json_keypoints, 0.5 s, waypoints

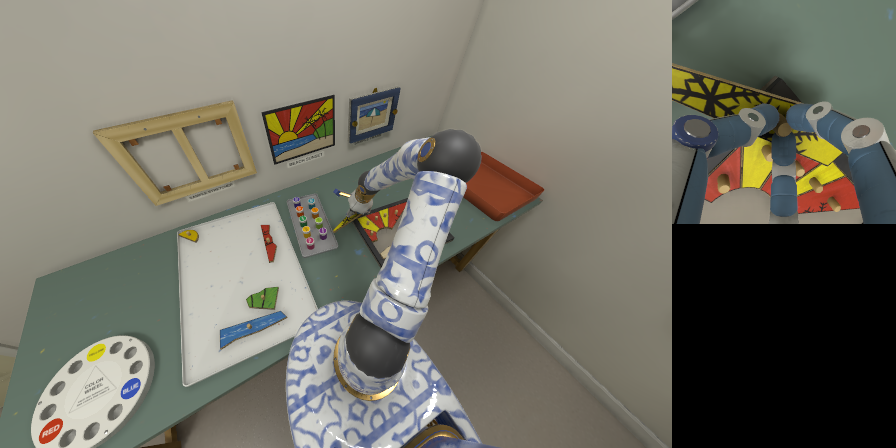R 529 -264 102, 39 -10 -92, 24 -95 21, 9, tips 0 -13 146, 10 5 147, -11 7 146. Base. Head -29 51. Camera 7 114 801, 55 -31 -78, -48 -87 0
{"arm": {"points": [482.0, -252.3, 211.9, 525.4, -250.6, 99.1, 532.4, -277.8, 105.0], "thumb": [0.0, -12.8, 146.0], "index": [9.7, 5.3, 146.8], "middle": [-11.4, 6.5, 146.2]}, "base": [0.0, 0.0, 0.000], "head": [-0.506, 0.888]}

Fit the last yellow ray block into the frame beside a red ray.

{"arm": {"points": [427.8, -451.4, 210.6, 469.7, -450.7, 97.6, 476.4, -469.0, 101.8], "thumb": [0.0, -7.7, 144.0], "index": [1.7, 1.3, 142.8], "middle": [-3.4, 2.6, 142.2]}, "base": [0.1, -0.2, 0.000]}
